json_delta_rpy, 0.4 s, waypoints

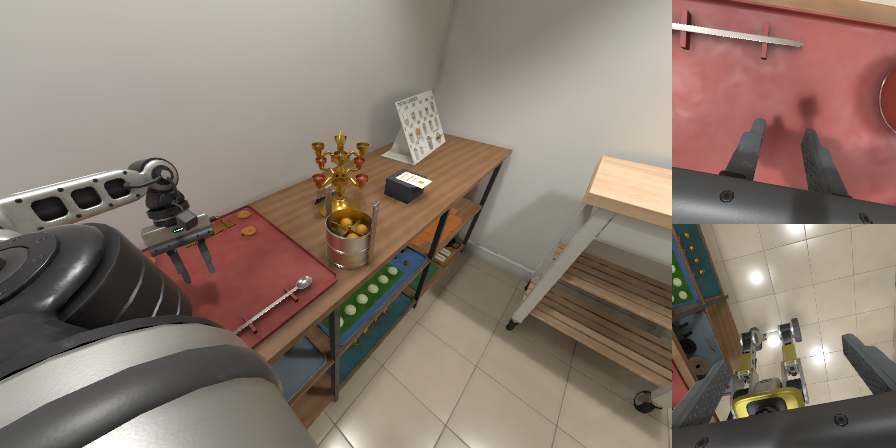R 370 -163 1253, 0 0 -100, 0 -100 0, 110. L 140 513 911, -6 -31 -95, -99 12 2, 37. Base. Head 45 38. Camera 101 61 1312, 56 56 -62, 71 -71 0

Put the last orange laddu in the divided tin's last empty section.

{"right": {"position": {"x": -0.1, "y": 0.3, "z": 0.3}}, "left": {"position": {"x": -141.3, "y": 63.9, "z": -16.2}, "rotation": {"roll": -1.2, "pitch": 3.4, "yaw": 12.5}}, "base": {"forward": -0.1, "left": 0.0, "turn_left": 0.0}, "head": {"pan": -0.1, "tilt": 0.0}}
